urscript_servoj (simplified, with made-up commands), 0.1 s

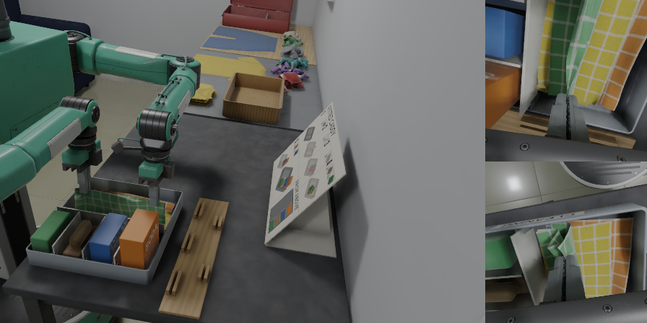R joints 93 38 -93 137 -89 95 -88, 368 -140 891, 3 -13 -99, -13 98 -13, 2. L joints 89 6 -89 87 89 -84 89, 556 -119 892, 2 -13 -99, -13 98 -13, 2. Torso joints 537. Base. Camera 911 -822 1523, -16 83 -53, 96 26 11
right: servoj([1.6293, 0.6611, -1.6228, 2.3961, -1.5611, 1.6605, -1.5403])
right: rq_move(251)
left: servoj([1.5609, 0.1014, -1.5495, 1.5147, 1.5592, -1.4588, 1.5470])
left: rq_move(250)
set_torso([0.537])
set_base([0.000, 0.000, 0.0000])

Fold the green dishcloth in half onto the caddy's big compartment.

right: servoj([1.6285, 0.6502, -1.6255, 2.3902, -1.5580, 1.6649, -1.5355])
right: rq_move(255)
left: servoj([1.5595, 0.1046, -1.5504, 1.5159, 1.5575, -1.4576, 1.5446])
left: rq_move(255)
set_base([0.000, 0.000, -0.0002])
